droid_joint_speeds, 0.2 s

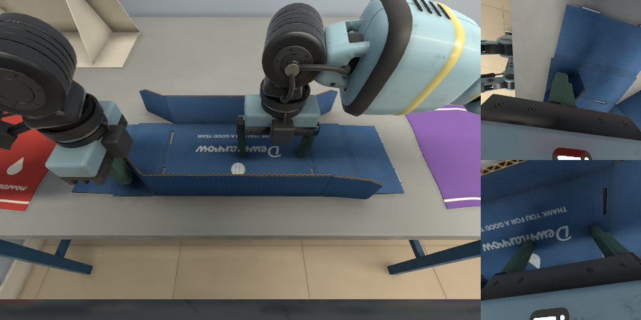R joints 125 24 -87 105 -91 92 81, 487 -63 15, 1 0 -100, -1 -100 0, 105. L joints 127 51 -85 128 94 -94 -13, 419 202 32, 0 0 -100, 100 0 0, 0. Torso joints 257. Base. Head 0 56. Camera 229 0 364, 56 0 -83, 0 -100 0

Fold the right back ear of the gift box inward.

[0.00, 0.00, 0.00, 0.00, 0.00, 0.00, 0.00, 0.04, 0.04, -0.28, -0.06, -0.33, 0.01, 0.06, -0.06, 1.00, -0.001, 0.000, 0.000, 0.00, 0.00, 0.00]
